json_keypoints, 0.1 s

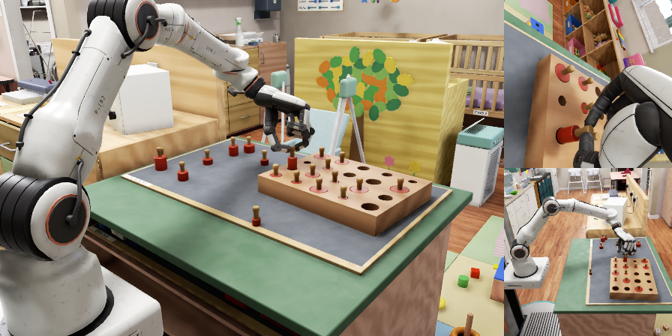R 761 36 107, -14 -33 -93, 83 -56 7, 2, tips 24 49 154, 26 80 156, 9 64 90, -14 60 80, -31 59 72. Base. Camera -171 -627 494, 70 62 -35, 65 -76 -3
{"arm": {"points": [777.9, 74.8, 219.6, 752.4, 41.7, 106.6, 770.4, 29.6, 108.2], "thumb": [24.2, 48.8, 154.3], "index": [25.9, 79.8, 156.4], "middle": [9.5, 63.8, 89.7], "ring": [-14.0, 60.1, 79.5], "little": [-31.1, 59.1, 72.1]}, "base": [0.0, 0.0, 0.000]}

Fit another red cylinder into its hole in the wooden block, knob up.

{"arm": {"points": [777.6, 74.9, 211.3, 752.9, 41.3, 98.4, 769.4, 30.2, 99.9], "thumb": [24.7, 56.0, 151.0], "index": [27.0, 73.7, 153.2], "middle": [9.5, 63.4, 89.9], "ring": [-14.4, 59.7, 79.5], "little": [-30.4, 58.7, 72.5]}, "base": [-0.2, 0.2, 0.000]}
